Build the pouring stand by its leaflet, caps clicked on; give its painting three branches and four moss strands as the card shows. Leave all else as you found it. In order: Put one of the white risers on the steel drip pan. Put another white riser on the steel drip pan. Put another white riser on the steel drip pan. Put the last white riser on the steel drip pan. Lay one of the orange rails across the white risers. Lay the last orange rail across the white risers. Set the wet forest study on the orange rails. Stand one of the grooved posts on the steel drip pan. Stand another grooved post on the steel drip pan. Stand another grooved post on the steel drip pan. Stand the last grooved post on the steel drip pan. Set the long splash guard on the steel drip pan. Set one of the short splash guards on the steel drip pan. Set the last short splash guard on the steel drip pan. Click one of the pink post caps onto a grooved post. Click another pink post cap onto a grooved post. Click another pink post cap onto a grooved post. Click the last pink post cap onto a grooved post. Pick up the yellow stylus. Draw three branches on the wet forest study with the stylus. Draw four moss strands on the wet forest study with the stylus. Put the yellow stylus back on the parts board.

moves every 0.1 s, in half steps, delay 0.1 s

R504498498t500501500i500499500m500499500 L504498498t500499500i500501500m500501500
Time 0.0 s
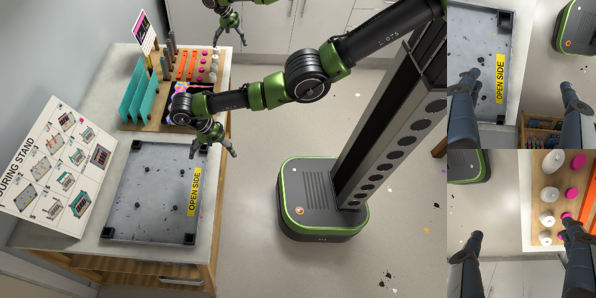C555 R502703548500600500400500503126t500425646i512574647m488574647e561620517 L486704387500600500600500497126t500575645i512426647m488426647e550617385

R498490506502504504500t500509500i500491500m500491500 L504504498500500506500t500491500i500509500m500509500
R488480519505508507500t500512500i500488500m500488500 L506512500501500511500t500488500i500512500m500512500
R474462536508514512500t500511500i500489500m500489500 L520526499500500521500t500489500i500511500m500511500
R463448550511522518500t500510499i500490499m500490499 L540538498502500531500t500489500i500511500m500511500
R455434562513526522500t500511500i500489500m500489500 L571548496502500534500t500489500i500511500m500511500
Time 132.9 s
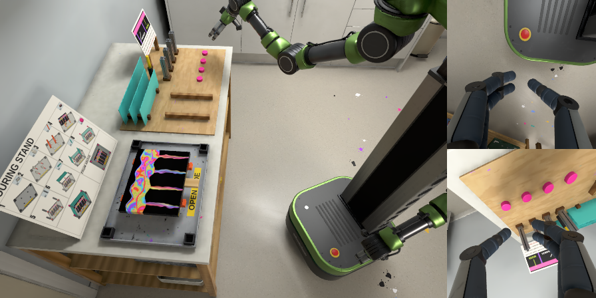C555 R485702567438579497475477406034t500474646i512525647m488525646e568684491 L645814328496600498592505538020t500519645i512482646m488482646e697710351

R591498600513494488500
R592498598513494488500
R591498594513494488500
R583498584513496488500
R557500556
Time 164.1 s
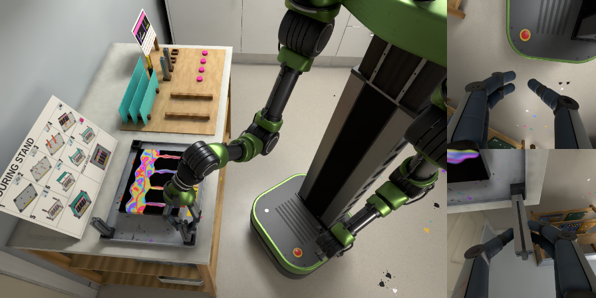C555 R467704321503587450600494496017t500483644i512517646m488518646e530702403 L601806330496600498585504552020t500519645i512482646m488482646e648702361

hold
R503500503501504499500
R504502504503508497500
R506506502
R504510501
R503514503
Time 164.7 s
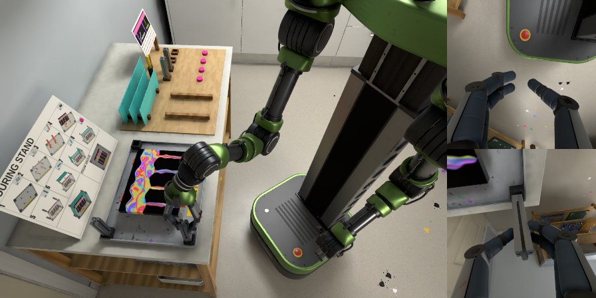C555 R467704322502587451600493493017t500483644i512517646m488518646e531702403 L601806330496600498585504552020t500519645i512482646m488482646e648702361

R501516501
R501518501
R501524501
R501530501
R500532503
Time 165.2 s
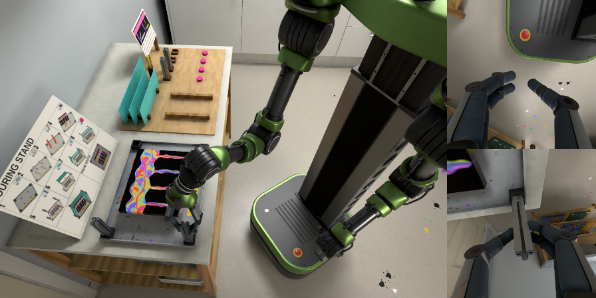C555 R468709322502587451599493492017t500483644i512517646m488518646e532703404 L601806330496600498585504552020t500519645i512482646m488482646e648702361

R500522503
hold
R501502501
hold
hold
Rt500515494i500485494m500486495
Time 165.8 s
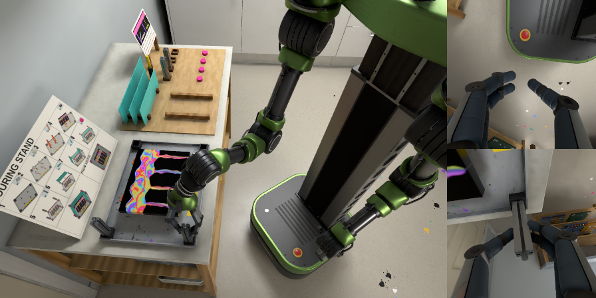C555 R468713322502587451599493492017t500483644i512517646m488518646e533704406 L601806330496600498585505552020t500519645i512482646m488482646e648702361

Rt500500501i500499500m500499500
Rt500499500i500501500m500501500
Rt500498500i500503500m500503500
Rt500497499i500503500m500503500
Rt500494500i500506500m500505500
Rt500493500m500505500
Rt500495501
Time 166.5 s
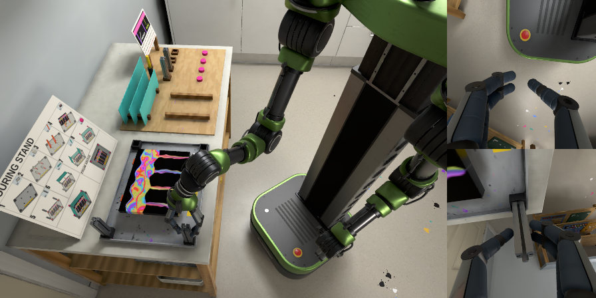C555 R468713322502587451599493492030t500476645i512523647m488523646e533704406 L601806330496600498585504552020t500519645i512482646m488482646e648702361

hold
Ri500501500
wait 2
R501486501
R501464501
R500438503
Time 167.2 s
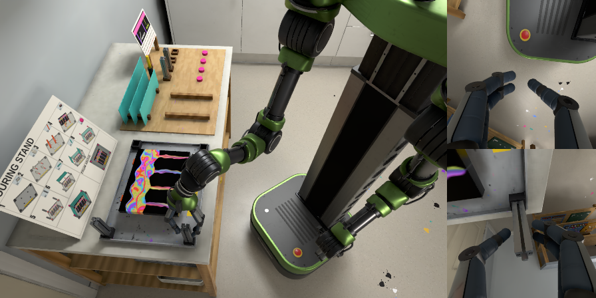C555 R468712322502587451599493492035t500473645i512525647m488526646e533704406 L601806330496600498585504552020t500519645i512482646m488482646e648702361

R500418506
R496416529500506500500
R490426566500512500500
R483448603501520499500
R480464624500524500500
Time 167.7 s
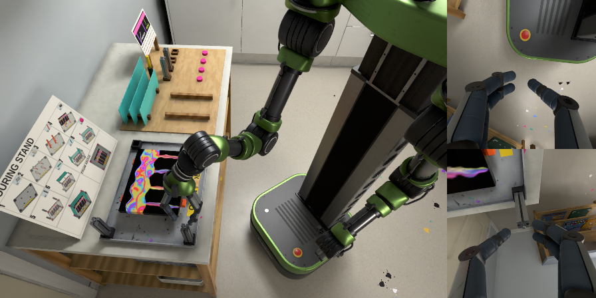C555 R466695331499587451599493486035t500473645i512525647m488526646e529702404 L601806330496600498585504552020t500519645i512482646m488482646e648702361

R478478633500526500500
R477484635500528500500
R477490635500528500500
R477492635500528500500
R478494636500526500500
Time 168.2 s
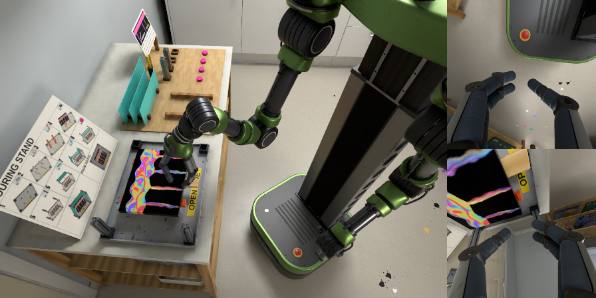C555 R461692357490587451595493468035t500473645i512525647m488526646e530705412 L601806330496600498585505552020t500519645i512482646m488482646e648702361

R478496636503526500500
R478496636503528500500
R477496635503528500500
R477496635500528500500
R477496635500528500500
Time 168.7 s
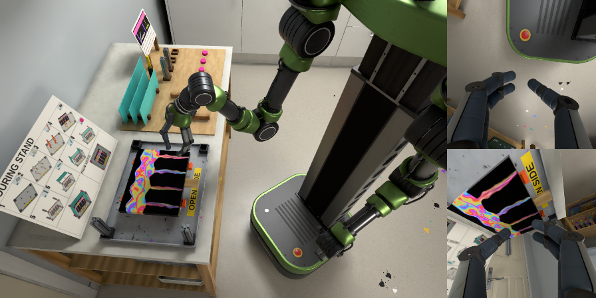C555 R454691389480587455585493448035t500473645i512525647m488526646e533707424 L601806330496600498585505552020t500519645i512482646m488482646e648702361

R477494635501528501500
R478494633501526501500
R478494633501526501500
R478496633501528501500
R477494635501528501500
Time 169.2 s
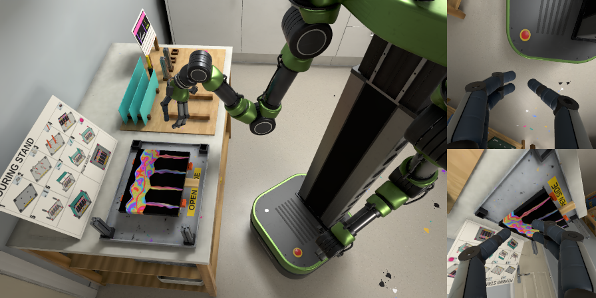C555 R449690416471587459574493434035t500473645i512525647m488526646e532708430 L601806330496600498585505552020t500519645i512482646m488482646e648702361

R477496635501528501500
R478494633501528501500
R477494632503528500500
R477494632503528500500
R477494632501528501500
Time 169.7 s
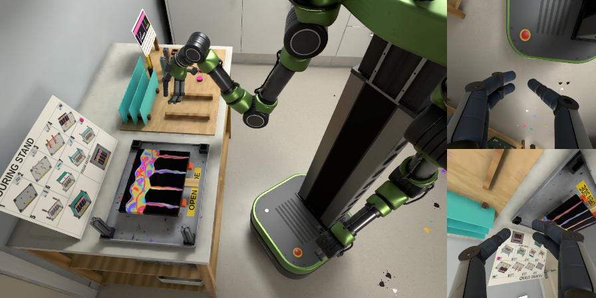C555 R443689448463587467557494418035t500473645i512525647m488526646e527706440 L601806330496600498585505552020t500519645i512482646m488482646e648702361

R478496633501528501500
R478494633501528501500
R478494633501528501500
R477494632501528501500
R477494632501528501500
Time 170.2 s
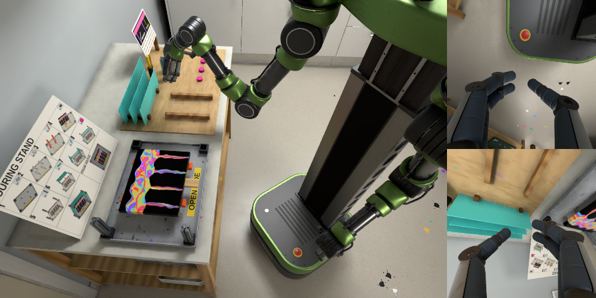C555 R438688475457586475541494409035t500473645i512525647m488526646e522703448 L601806330496600498585505552020t500519645i512482646m488482646e648702361

R477494632503528500500
R479494632503528500500
R478494630501528501500
R478494630501528501500
R477496632501528501500
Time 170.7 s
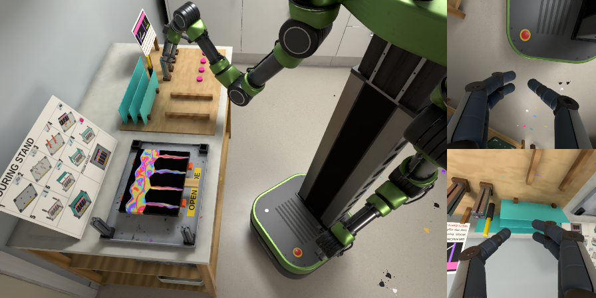C555 R432688505452587484521494403035t500473645i512525647m488526646e516697460 L600806330496600498585505552020t500519645i512482646m488482646e648702361

R477500632501528501500
R478506630501528501500
R479514623503526500500
R481526609503524500500
R485534580501518501500
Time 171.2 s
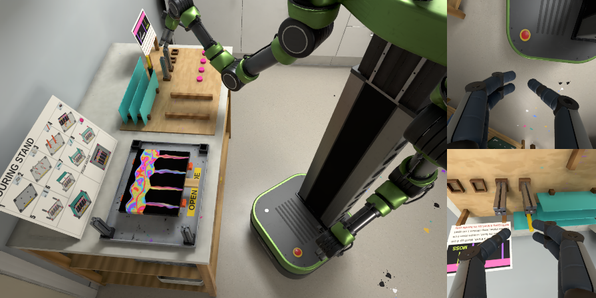C555 R426690536451587495500494400035t500473645i512525647m488526646e509687474 L601806330496600498585505552020t500519645i512482646m488482646e648702361

R493538544
R498532514
R501522501
hold
hold
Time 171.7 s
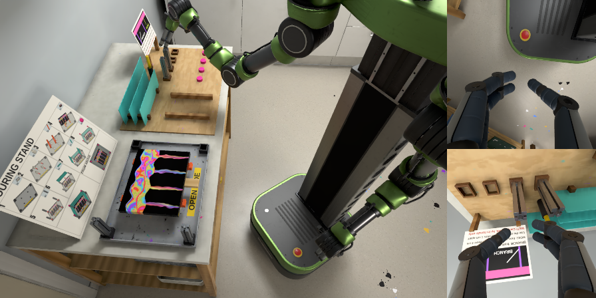C555 R425696542450586497495494400035t500473645i512525647m488526646e509687475 L601806330496600498585505552020t500519645i512482646m488482646e648702361

R501500499
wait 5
R503496497
hold
hold
R503498497
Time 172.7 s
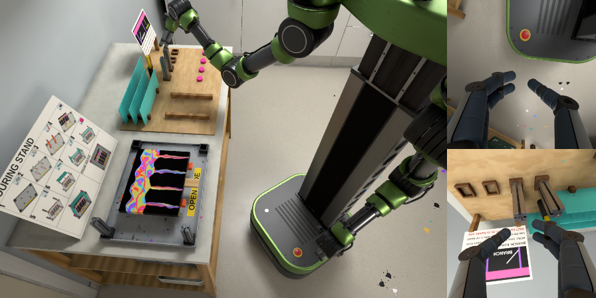C555 R425696541450586498495495400035t500473645i512525647m488526646e510687474 L601806330496600498585505552020t500519645i512482646m488482646e648702361

hold
hold
R503520500
R504542501
R504562501
R503564500t500504500i500496500m500496500
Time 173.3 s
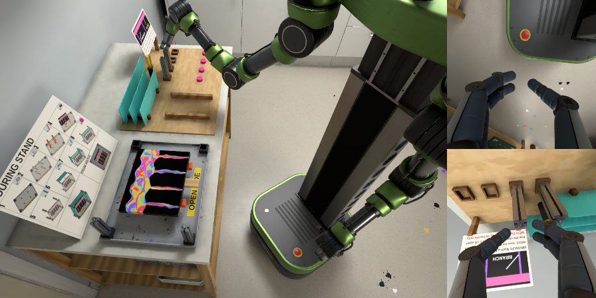C555 R425701541450586498495495400035t500473645i512525647m488526646e511688474 L601806330496600498585505552020t500519645i512482646m488482646e648702361

R504560498i500495500
R501550499t500505500i500495500m500496500
R501530499t500505500i500495500m500496500
R501514499t500505500i500495500m500496500
Rt500504500i500495500m500496500
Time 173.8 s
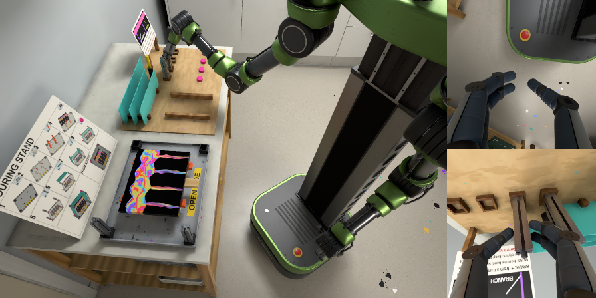C555 R425712541450586498495495400022t500480645i512519647m488520646e514691471 L601806330496600498585505552020t500519645i512482646m488482646e648702361

Rt500499500i500498500m500496500
Rt500506498i500495498m500496499
R503496500t500519492i500485494m500487495
R503478500t500531484i500477490m500479491
R503454500t500532482i500474488m500476489
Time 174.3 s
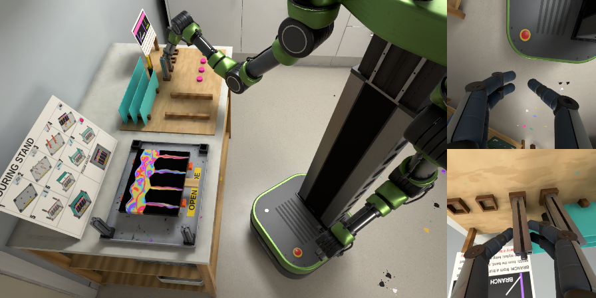C555 R425712541450586498495495400018t500482645i512517646m488518646e514691471 L601806330496600498585505552020t500519645i512482646m488482646e648702361

R501424499m500475489
R501402496
R498384490501498499500t500529484i500473488
R493372483
R487368470
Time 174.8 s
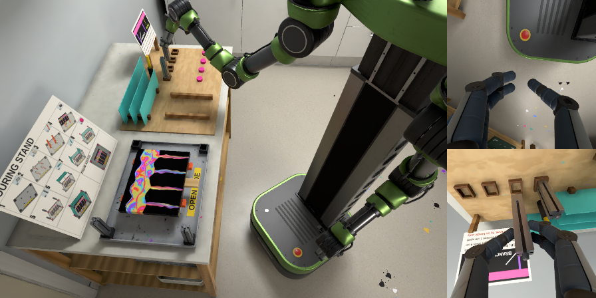C555 R425691540450587498496495400017t500484644i512517646m488518646e508686475 L601806330496600498585505552020t500519645i512482646m488482646e648702361

R482374454
R469398430
R459428407
R451468387
R448494378
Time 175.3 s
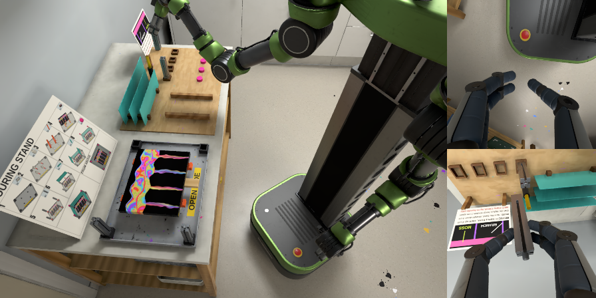C555 R417672525450587498496495400017t500484644i512517646m488518646e498680472 L601806330496600498585505552020t500519645i512482646m488482646e648702361

R452512374
R456516372499500501500
R463518370
R467516369
R472516368
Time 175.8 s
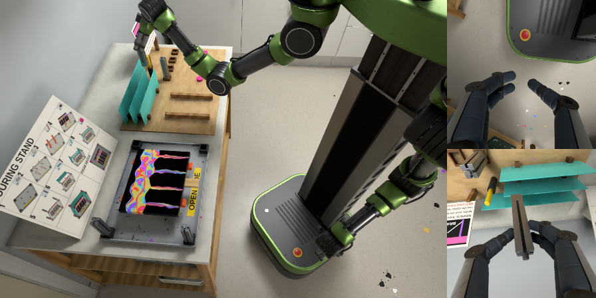C555 R408675499450586498496495400017t500484644i512517646m488518646e495683460 L600806330496600498585504552020t500519645i512482646m488482646e648702361

R477516367i500473487m500474488
R482516366
R486516365
R492514364
R498514364
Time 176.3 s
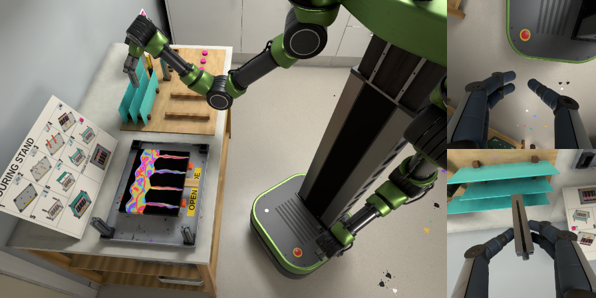C555 R403679470450586498496495400017t500484644i512517646m488518646e494687445 L600806330496600498585504552020t500519645i512482646m488482646e648702361

R503516364
R506516364
R508516365
R512520366499500499500
R515534372
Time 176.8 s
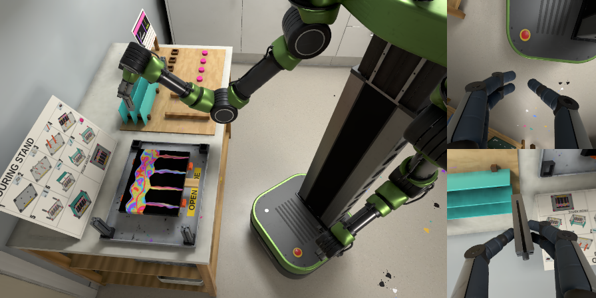C555 R403683440450586498496495400017t500484644i512517646m488518646e497689430 L600806330496600498585504552020t500519645i512482646m488482646e648702361

R514550382
R510566410
R508574440
R505566470
R505552488
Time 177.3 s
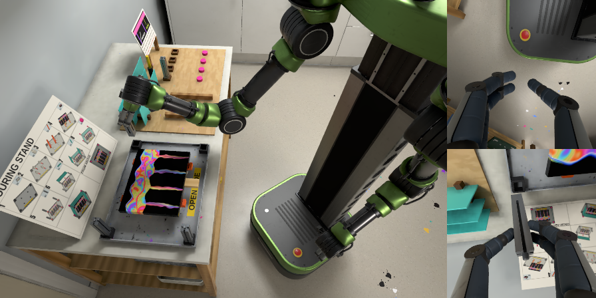C555 R406698419450587498496495400017t500484644i512517646m488518646e504694420 L600806330496600498585504552020t500519645i512482646m488482646e648702361

R503534497
R503524500
R503514500t500528485m500474487
R503506500
hold
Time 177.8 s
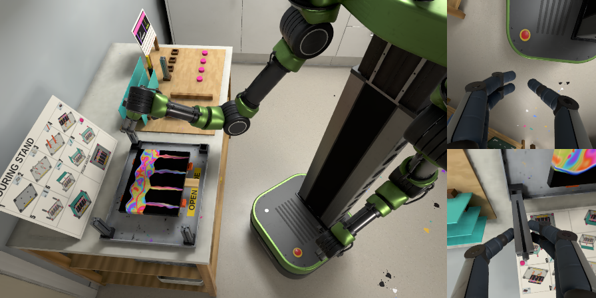C555 R406703418450587497496495400017t500483644i512517646m488518646e506695420 L601806330496600498585504552020t500519645i512482646m488482646e648702361

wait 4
R501500501497502500500
R501502501496504502500
R501508501
R503510503497502500500
R503514503
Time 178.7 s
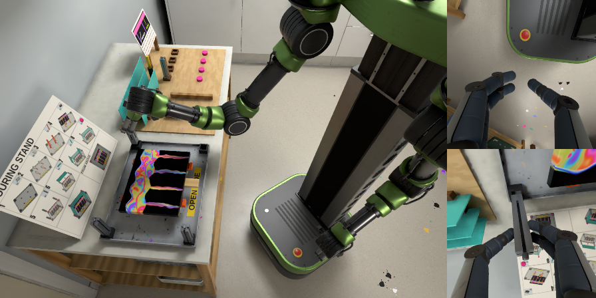C555 R405704419450586497494493400017t500483644i512517646m488518646e506696421 L600806330496600498585505552020t500519645i512482646m488482646e648702361

R503514500
R503520500
R503524500
R503530500
R503530500
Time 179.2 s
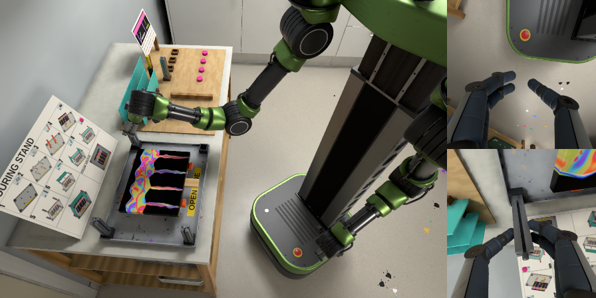C555 R406709419450587496494492401017t500483644i512517646m488518646e508697422 L600806330496600498585504552020t500519645i512482646m488482646e648702361

R503522500
hold
hold
hold
hold
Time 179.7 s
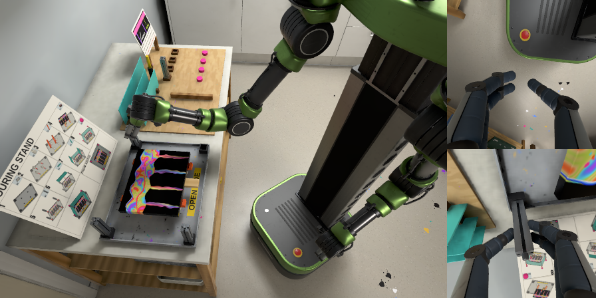C555 R406713419450586496494492401017t500483644i512517646m488518646e510698422 L601806330496600498585505552020t500519645i512482646m488482646e648702361

Rt500515495i500485495m500486495
Rt500500501i500499500m500499500
Rt500498500i500501500m500501500
Rt500498500i500503500m500503500
Rt500497499i500503500m500503500
Rt500495500i500506500m500505500
Rt500494500
Rt500495501
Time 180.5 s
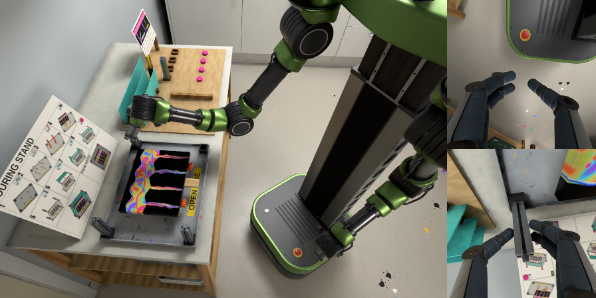C555 R406713419450587496494492401026t500479644i512521647m488522646e510698422 L600806330496600498585504552020t500519645i512482646m488482646e648702361

hold
Rm500501500
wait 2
R500488500
R500470500
R500452500
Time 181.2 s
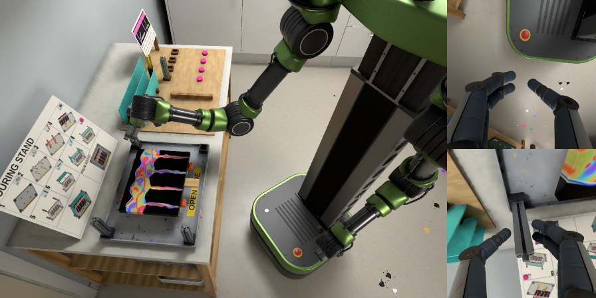C555 R406713419450587496494492401034t500474645i512525647m488525646e509698422 L601806330496600498585504552020t500519645i512482646m488482646e648702361

R503442500
R506436502
R513436509
R531440522
R555450544503500500500
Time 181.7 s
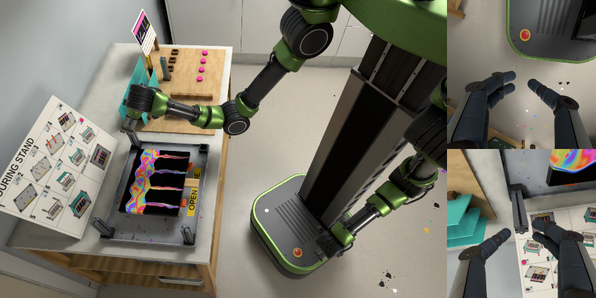C555 R406701419450586496494492400034t500474645i512525647m488525646e506695421 L600806330496600498585504552020t500519645i512482646m488482646e648702361

R579462562
R593474572503500500500
R599482575503498500500
R595490574
R586494566503498500500
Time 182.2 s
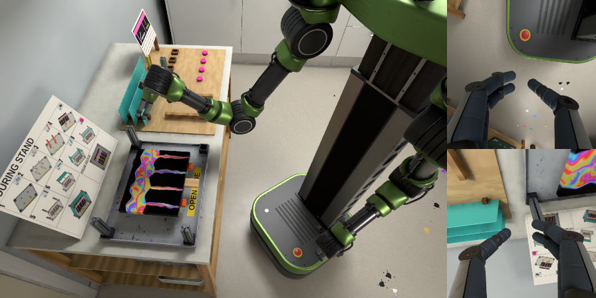C555 R424693433450586497495494400034t500474645i512525647m488525646e516702428 L601806330496600498585505552020t500519645i512482646m488482646e648702361

R571496555
R552496538
hold
R510498506
hold
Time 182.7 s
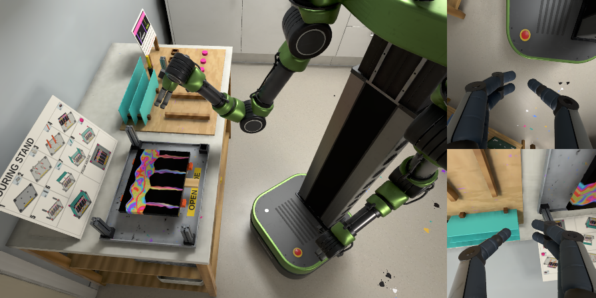C555 R436692443450586498496495400034t500474645i512525647m488525646e523705431 L601806330496600498585505552020t500519645i512482646m488482646e648702361

R501500501
hold
hold
hold
R501500501
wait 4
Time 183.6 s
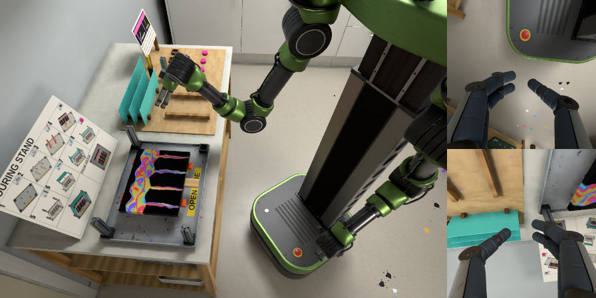C555 R436693443450586498495495400034t500474645i512525647m488525646e523705431 L601806330496600498585504552020t500519645i512482646m488482646e648702361

B498495500
B494485500
B489474500
B485465500
R501502511 B481456500
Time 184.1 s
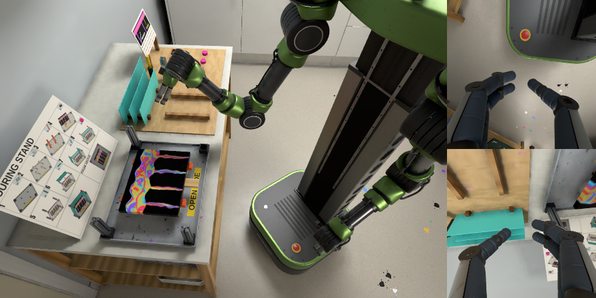C555 R435692450450586498495495400034t500474645i512525647m488525646e522705437 L599806337496600498585504553020t500519645i512482646m488482646e647702367

B478449499
B475444499
B474441500
B474438500
B474438500
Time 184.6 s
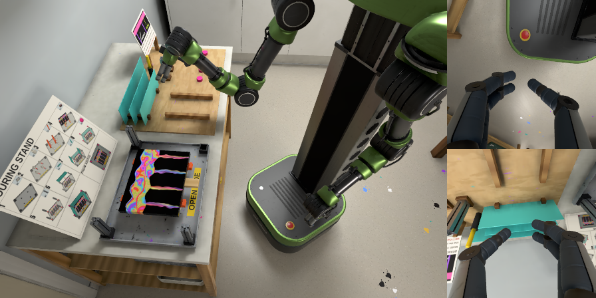C555 R431693482450586498495495400034t500474645i512525647m488525646e518705466 L595806369496600498585505552020t500519645i512482646m488482646e643702396

B474441499
B476445499
B479450500
B482458500
B485467500
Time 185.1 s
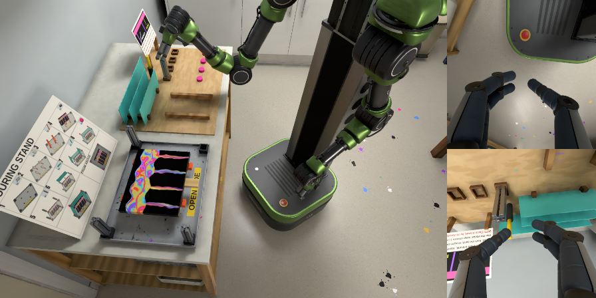C555 R426693515450586498495494400034t500474645i512525647m488525646e513705500 L590806401496600497585505552020t500519645i512482646m488482646e638702429

B489476500
B494486500
hold
hold
hold
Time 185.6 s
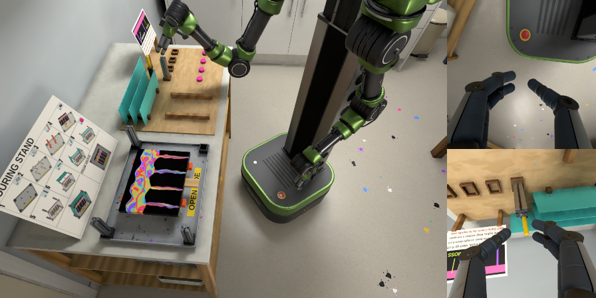C555 R425693524450586498495495400034t500474645i512525647m488525646e512705511 L589806410496600498585505552020t500519645i512482646m488482646e636702441

hold
hold
hold
hold
hold
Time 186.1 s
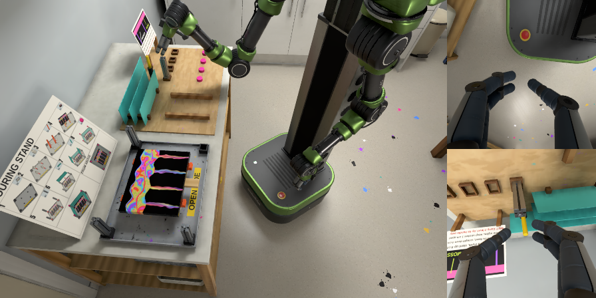C555 R424693524450586498495495400034t500474645i512525647m488525646e512705511 L589806410496600498585505552020t500519645i512482646m488482646e636702441

R500486497
R500478497
R499494499
R499520499
R500534500
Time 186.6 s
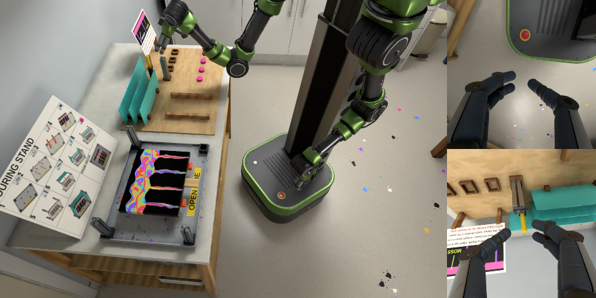C555 R424691524450586498495495400034t500474645i512525647m488525646e510704511 L589806410496600498585504552020t500519645i512482646m488482646e636702441

R503528500
R503516500
R503508500
hold
hold
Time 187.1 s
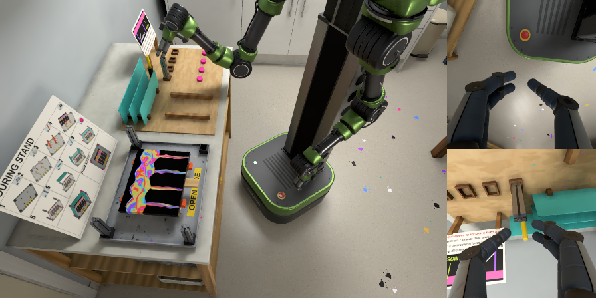C555 R424696524450586498495495400034t500474645i512525647m488525646e514706511 L589806410496600498585505552020t500519645i512482646m488482646e636702441

hold
R503520500
R504544501
R504564501
R504568501t500504500i500496500m500496500
R503560503i500495500
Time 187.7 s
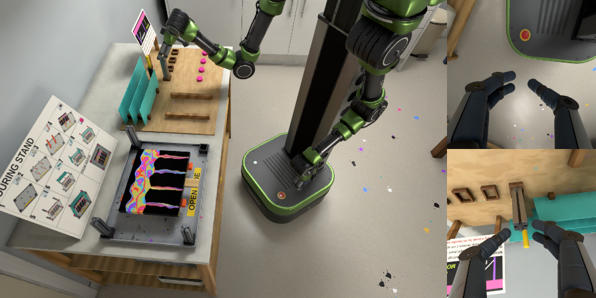C555 R424703524450587498495495400034t500474645i512525647m488525646e518707512 L589806410496600498585504552020t500519645i512482646m488482646e636702441

R501550501t500504500i500495500m500496500
R503530500t500504500i500495500m500496500
R503514500t500504500i500495500m500496500
Rt500504500i500495500m500496500
Rt500504500i500499500m500496500
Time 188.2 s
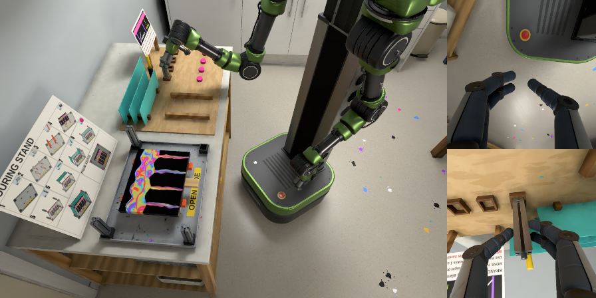C555 R424713524450586498495495400022t500480645i512519647m488519646e525709512 L589806410496600498585505552020t500519645i512482646m488482646e636702441

Rt500501500i500498499m500499500
R501496501t500512495i500489496m500491497
R501480499500498500500t500524488i500479491m500481492
R504462496500496500500t500532481i500472487m500474488
R513448474500488500500t500530483
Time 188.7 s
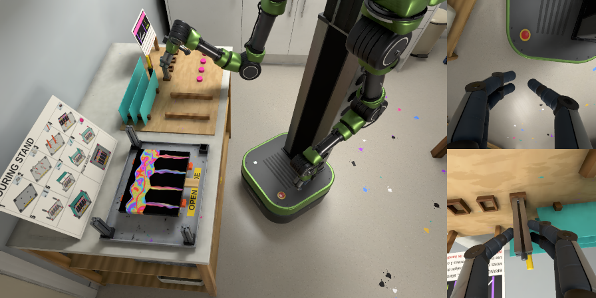C555 R424712524450587498495495400018t500482645i512518647m488518646e524709512 L589806410496600498585505552020t500519645i512482646m488482646e636702441

R527446449500478500500
R539452420500468500500i500472487m500474488
R547462402500460500500t500528485
R551472395500456500500
R550478392500454500500
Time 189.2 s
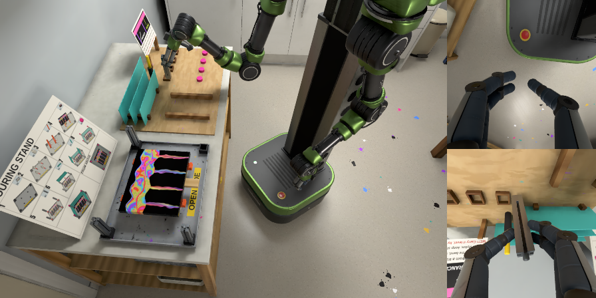C555 R431701509451587488516495401017t500484644i512518646m488518646e525709510 L589806410496600498585504552020t500519645i512482646m488482646e636702441

R552482394499454501500
R550486392497454500500
R552488391497454500500
R550488392499454499500
R550488392500454500500
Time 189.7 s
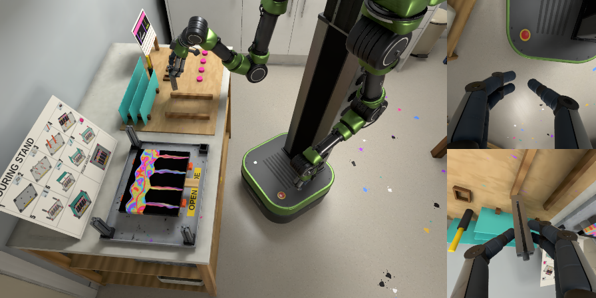C555 R441698488457586473545495411017t500484644i512518646m488518646e530710508 L589806410496600498585505552020t500519645i512482646m488482646e636702441

R550490392500454500500
R550490392499454499500
R550490392497454500500
R550490392497454500500
R549490391497454500500
